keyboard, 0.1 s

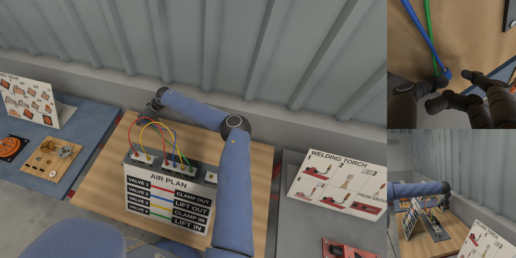R -339 1030 748, -56 82 11, -70 -40 -59, 0, tips 0 -17 164, 15 31 178, -15 -25 119. Base. Camera 1063, -1 84 55, 100 1 0

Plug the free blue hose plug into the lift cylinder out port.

> a2 f2 s3 z3 thumb 0 -1 -1
